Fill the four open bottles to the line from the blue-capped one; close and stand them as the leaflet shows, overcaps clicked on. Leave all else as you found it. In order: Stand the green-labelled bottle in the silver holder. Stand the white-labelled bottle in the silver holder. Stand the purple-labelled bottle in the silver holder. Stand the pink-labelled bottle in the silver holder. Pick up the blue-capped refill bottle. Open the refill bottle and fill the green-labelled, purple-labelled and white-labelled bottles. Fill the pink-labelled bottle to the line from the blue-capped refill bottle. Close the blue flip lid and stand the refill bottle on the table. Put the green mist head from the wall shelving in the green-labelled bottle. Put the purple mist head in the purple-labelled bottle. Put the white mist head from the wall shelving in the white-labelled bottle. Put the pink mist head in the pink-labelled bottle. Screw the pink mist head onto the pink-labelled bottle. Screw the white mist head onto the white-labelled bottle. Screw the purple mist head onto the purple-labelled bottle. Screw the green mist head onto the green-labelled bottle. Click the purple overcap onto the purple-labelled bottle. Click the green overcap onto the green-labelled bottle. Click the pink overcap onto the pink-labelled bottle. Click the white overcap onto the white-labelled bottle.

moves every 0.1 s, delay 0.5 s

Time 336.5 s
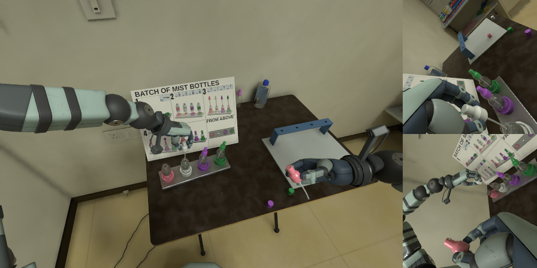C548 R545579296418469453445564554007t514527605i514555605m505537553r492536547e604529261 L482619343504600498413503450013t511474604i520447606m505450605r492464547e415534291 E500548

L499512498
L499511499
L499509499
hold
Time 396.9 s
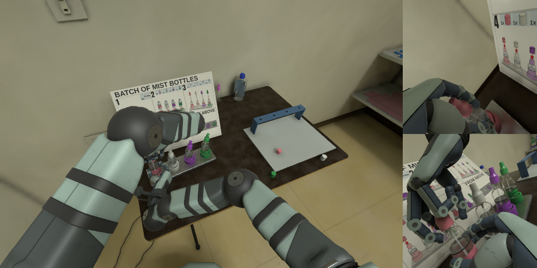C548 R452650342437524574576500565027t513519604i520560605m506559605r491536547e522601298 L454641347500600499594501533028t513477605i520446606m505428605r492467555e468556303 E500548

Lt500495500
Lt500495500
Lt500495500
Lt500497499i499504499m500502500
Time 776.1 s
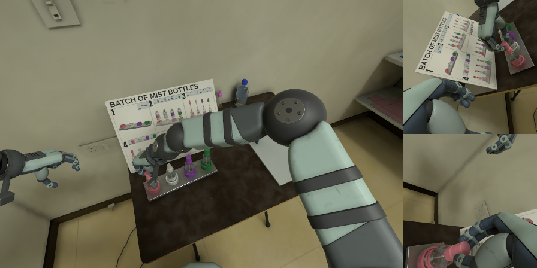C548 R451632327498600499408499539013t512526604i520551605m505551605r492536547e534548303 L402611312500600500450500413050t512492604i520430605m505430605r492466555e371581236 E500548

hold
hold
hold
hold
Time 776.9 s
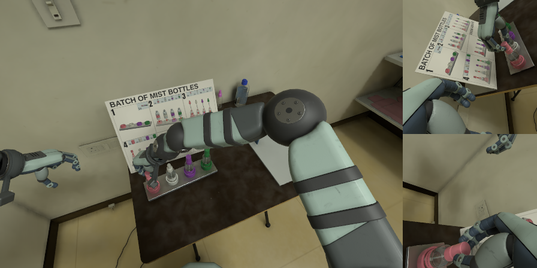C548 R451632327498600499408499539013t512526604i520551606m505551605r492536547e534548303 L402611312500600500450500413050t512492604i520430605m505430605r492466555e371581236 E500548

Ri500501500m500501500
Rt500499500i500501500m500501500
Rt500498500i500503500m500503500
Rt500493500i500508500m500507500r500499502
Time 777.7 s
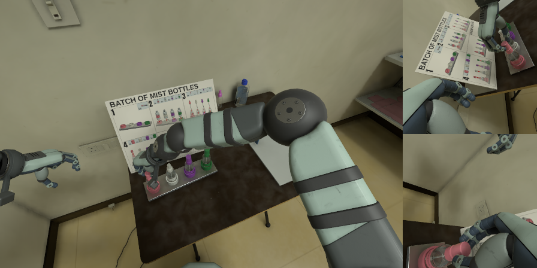C548 R451632326499600498408499539017t512523605i520553606m505553605r492536547e534547303 L402611312500600500450500413050t512492604i520430605m505430605r492466555e371581236 E500548

Rm500505500r500499504
hold
hold
hold
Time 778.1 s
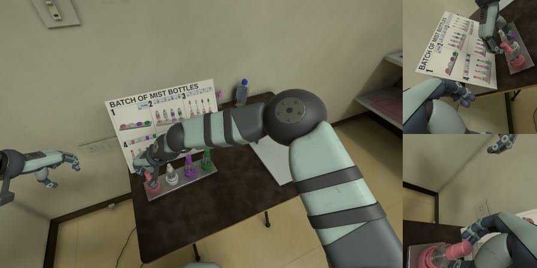C548 R451632326499600498408499539035t512515605i520563606m505563605r492535550e534547303 L402611312500600500450500413050t512492604i520430605m505430605r492466555e371581236 E500548

hold
hold
R501498499
hold
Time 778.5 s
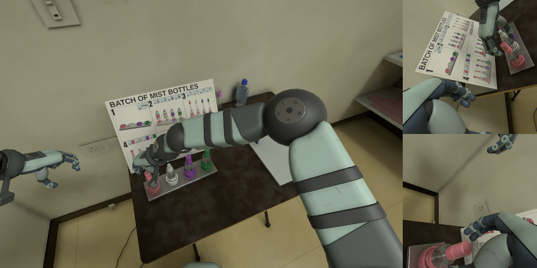C548 R451632326499600498408499539050t512508605i520570606m505571605r492534555e534547303 L402611312500600500450500413050t512492604i520430605m505430605r492466555e371581236 E500548

R501498499
hold
R502497499
R506485500
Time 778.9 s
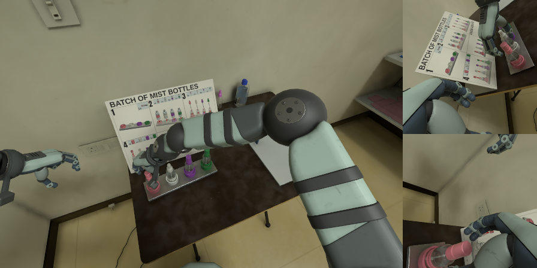C548 R451632326499600498408499539051t512507605i520571606m505571605r492534555e534547302 L402611312500600500450500413050t512492604i520430605m505430605r492466555e371581236 E500548

R513472501500501500500
R533476502500503500500
R554488504500504500500
R566496506500505500500e556492498
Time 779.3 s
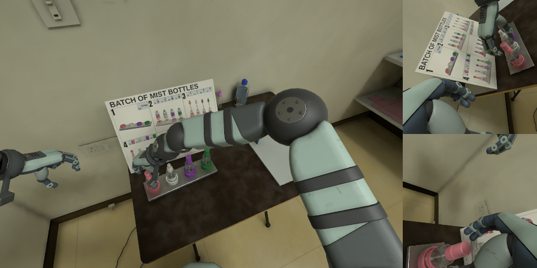C548 R451631326499600498408499539051t512507605i520571606m505571605r492534555e535547302 L402611312500600500450500413050t512492604i520430605m505430605r492466555e371581236 E500548

R568498506499506500500
R568499506499506500500
R565499505500505500500
R566500505500505499500
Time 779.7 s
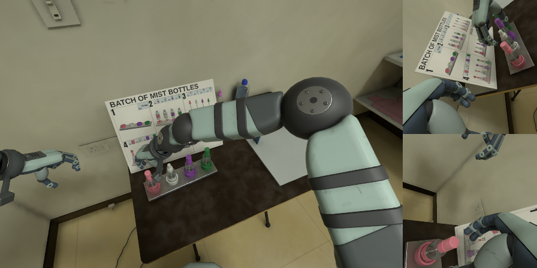C548 R458623327499600499409499541051t512507605i520571606m505571605r492534555e542541301 L402611312500600500450500413050t512492604i520430605m505430605r492466555e371581236 E500548

R567500505500506500500e552504478
R567501506500506500500e551508475
R566502506500505500500e545510473
R566504507500505500500e541512472
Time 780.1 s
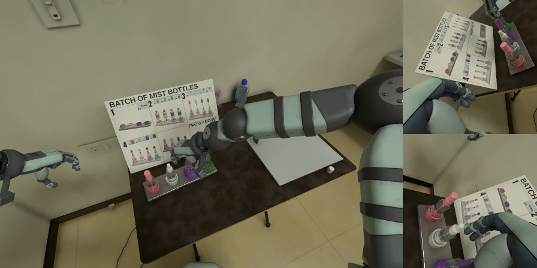C548 R486622330498600499412499548051t512507605i520571606m505571605r492534555e566537298 L402611312500600500450499413050t512492604i520430605m505430605r492466555e371581235 E500548

R564506506500505499500e536513472
R564508506500506499500
R566510507500506500500
R565513507500505500500
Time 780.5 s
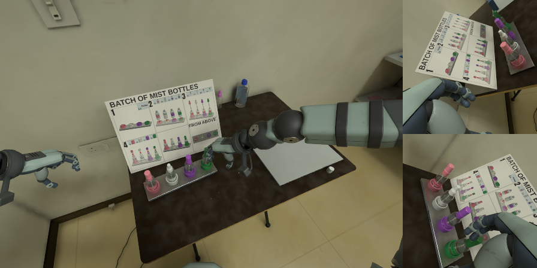C548 R515623334499600499417499556051t512507605i520571606m505571605r492534555e589539289 L402611312500600500450500413050t512492604i520430605m505430605r492466555e371581236 E500548

R564515506500505499500
R564516507500505499500
R563517507500505500500
R563518507500506500500e509518493
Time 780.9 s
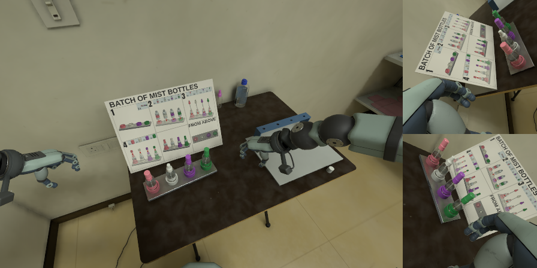C548 R544625337499600499422500562051t512507605i520571606m505571605r492534555e606544276 L402611312500600500450500413050t512492604i520430605m505430605r492466555e370581236 E500548

R562519506500506499500
R563519506501506499500
R564519507501505499500
R562518507500505500500
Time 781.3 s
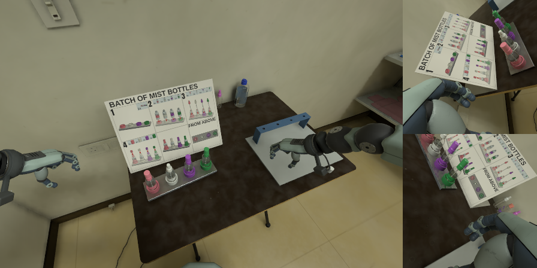C548 R572632340499600499427500568051t512507605i520571606m505571605r492534555e614551267 L402611312500600500450500413050t512492604i520430605m505430605r492466555e370581236 E500548

R560517507500505500500
R551514505501505499500
R538511503
R521505502500502499500
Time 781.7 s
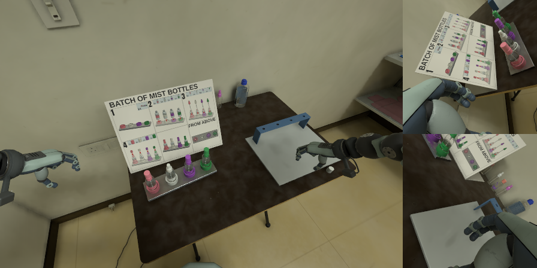C548 R600641343499600500433500574051t512507605i520571606m505571605r492534555e617558265 L402611312500600500450500413050t512492604i520430605m505430605r492466555e370581236 E500548

R507501501
hold
hold
hold
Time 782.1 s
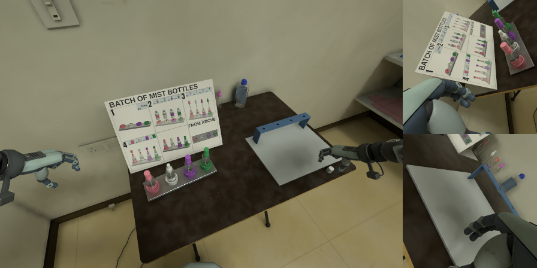C548 R625648346499600500438500579051t512507605i520571606m505571605r492534555e615566271 L402611312500600500450499413050t512492604i520430605m505430605r492466555e370581236 E500548

hold
hold
R499499499
hold
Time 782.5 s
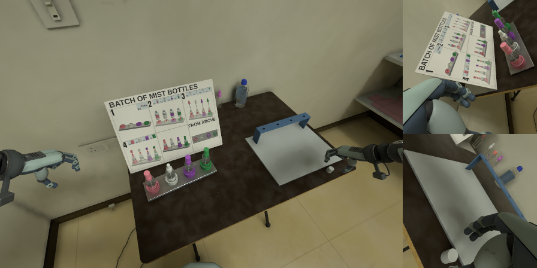C548 R630650346500600499439501580051t512507605i520571606m505571605r492534555e614570273 L402611312500600500450500413050t512492604i520430605m505430605r492466555e370581236 E500548

hold
hold
hold
hold
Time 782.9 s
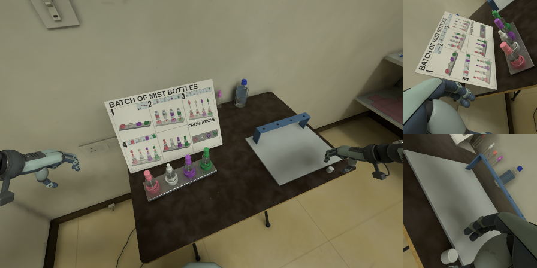C548 R630650346500600499439501580051t512507605i520571606m505571605r492534555e614570273 L402611312500600500450499413050t512492604i520430605m505430605r492466555e370581236 E500548

hold
hold
hold
hold
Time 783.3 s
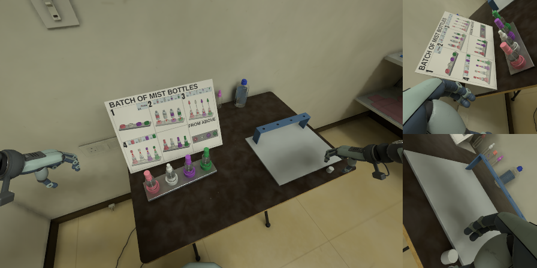C548 R630650346500600499440501580051t512507605i520571606m505571605r492534555e614570273 L402611312500600500450499413050t512492604i520430605m505430605r492466555e370581236 E500548

hold
hold
hold
hold
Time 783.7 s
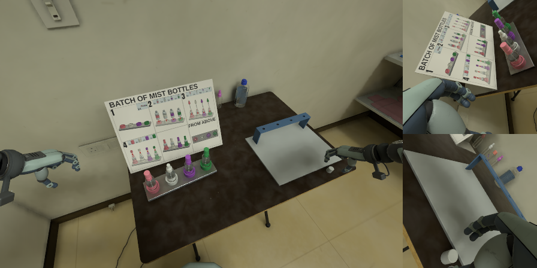C548 R630650346500600499440501580051t512507605i520571606m505571605r492534555e614570273 L402611312500600500450499413050t512492604i520430605m505430605r492466555e370581236 E500548

hold
hold
hold
hold
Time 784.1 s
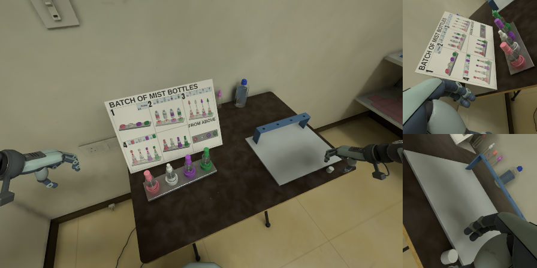C548 R630650346500600499440501580051t512507605i520571606m505571605r492534555e614570273 L402611312500600500450499413050t512492604i520430605m505430605r492466555e370581236 E500548

hold
hold
hold
hold
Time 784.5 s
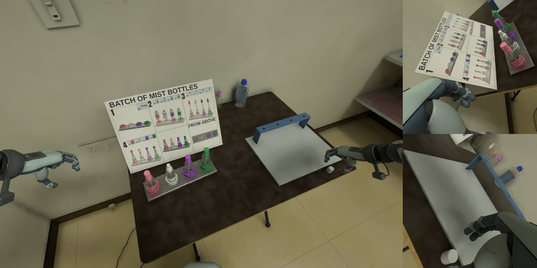C548 R630650346500600499440501580051t512507605i520571606m505571605r492534555e614570273 L402611312500600500450499413050t512492604i520430605m505430605r492466555e370581236 E500548

hold
R500505499t500503500i500499500m500498500
R501511501t500506500i500496500m500495500
R502513502t500509500i500492500m500491500
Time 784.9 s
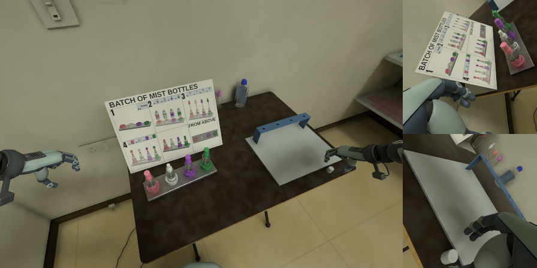C548 R630650346500600499440501580051t512507605i520571606m505571605r492534555e614570273 L402611312500600500450499413050t512492604i520430605m505430605r492466555e370581236 E500548

R502512502t500511500i500490500m500489500
R501510500t500511500i500489500m500489500
R501509499t500511500i500489500m500489500
R500507499t500511500i500493500m500490500
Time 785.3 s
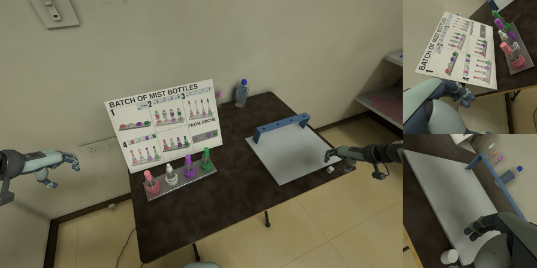C548 R630651347500600500440501580050t512508605i520571606m505570605r492534555e614570274 L402611312500600500450500413050t512492604i520430605m505430605r492466555e370581236 E500548

R499505499t500504500i500493500m500495500
Rt500501499i500497499m500500499
Rt501507497i499496498m500498498r500500499
R500501499t502513496i499494498m500495498r500500497
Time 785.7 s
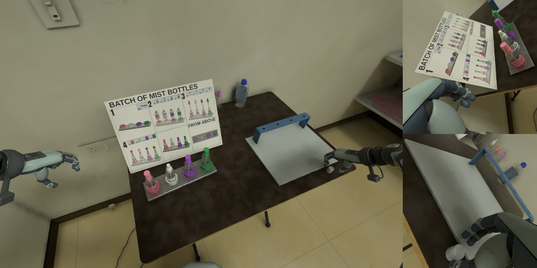C548 R631656347500600499440501580028t512519605i520560606m505559605r492534555e612576276 L402611312500600499450499413050t512492604i520430605m505430605r492466555e370581236 E500548

Rt501511497i499495499m500496499
Rt501511497
Rt501512496i498494498m499495498r500500498
Rt502514496i498493498m499494498r500500498
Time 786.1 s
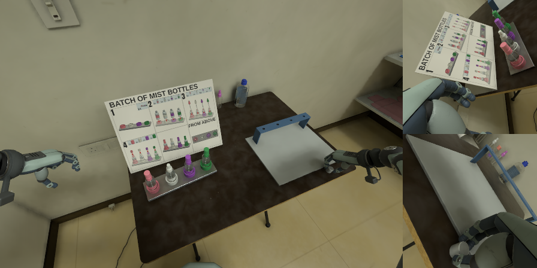C548 R631658348500600500440500580015t512524605i521552606m505552605r492534555e612578277 L402611312500600500450500413050t512492604i520430605m505430605r492466555e370581236 E500548

R499498499t502514495i498492497r500500498
R497487498i499492497r500500498
R491475496t501512496i499493497m500495498r500500498
R474471491501499500500t500509497i499494498m500496498r500500498e512466478
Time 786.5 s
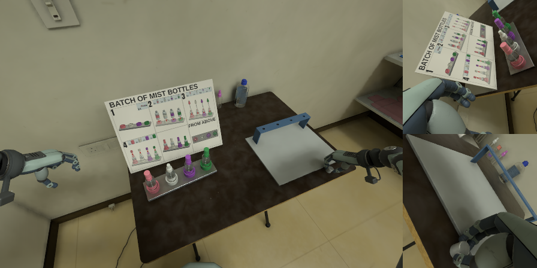C548 R631659348500600500440501580013t513526604i520552606m506552605r492534552e612578277 L402611312500600500450500413050t512492604i520430605m505430605r492466555e370581236 E500548

R456474485500498500500t501511497r500501498e513469471
R444476481500497500500t501513496i499493498m500495498
R439478480500496500500t501514496i499492498m500494498
R436479479500496501500r500501499
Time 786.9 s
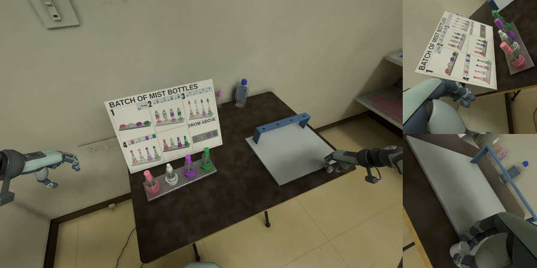C548 R630655347500600499440501580013t513527604i520552605m505551605r492534550e613572274 L402611312500600499450499413050t512492604i520430605m505430605r492466555e370581235 E500548

R437480479499496501500
R437480480499496500500m500494497
R436479480500497500500
R437480481500497501500e497492503
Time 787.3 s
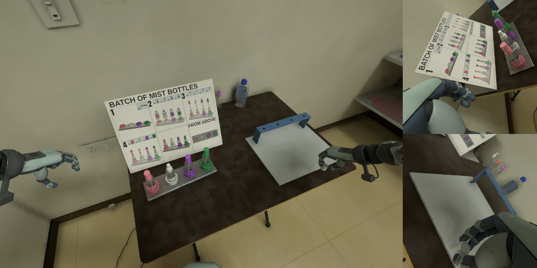C548 R615646342501600500438500578013t513526604i520553605m505551605r492534548e618563264 L402611312500600500450499413050t512492604i520430605m505430605r492466555e370581236 E500548

R437482483500497501500e492486514
R435485486499497500500e485478526
R436487490499497500500e479474533
R434489493500499501500e469471540
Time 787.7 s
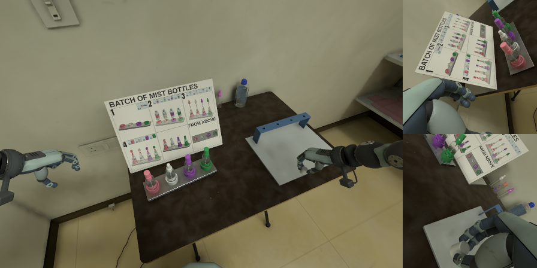C548 R587637334501600500434501575013t513527604i520552606m505551605r492535547e620559256 L402611312500600500450499413050t512492604i520430605m505430605r492466555e370581236 E500548

R434491495500502500500e460470544
R435494498500503500500
R435496502500504500500
R434497506500504500500
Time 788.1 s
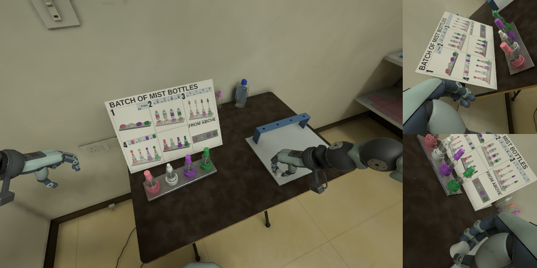C548 R560630328501600500431501572013t513526604i520552606m505551605r492535547e617553261 L402611312500600500450500413050t512492604i520430605m505430605r492466555e370581236 E500548

R434499507500503501500t500512496m500495498r499501500
R434499507501503501500t500509497i499494498m500497499
R435499508501504500500t500511497m500496499e433500523
R436500508501504500500t501510497
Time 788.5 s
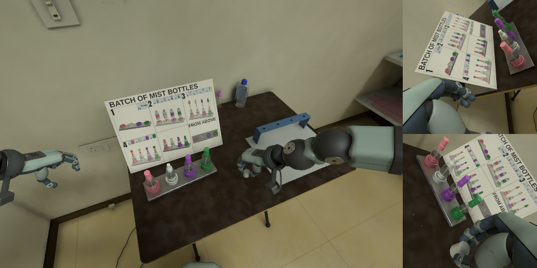C548 R527625326501600500432501573013t513526604i520552606m505551605r492535547e593537284 L402611312500600499450499413050t512492604i520430605m505430605r492466555e370581236 E500548

R438500508501503500500
R448499506501502500500m500495498
R463499503500502501500
R481499502t501509497
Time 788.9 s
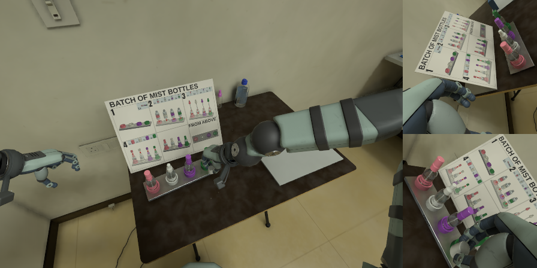C548 R501625328500600499435501576013t512526604i520552606m505551605r491536547e571533294 L402611312500600499450499413050t512492604i520430605m505430605r492466555e371581236 E500548

Rm500496498
R501499500501500500500
R502499499
hold
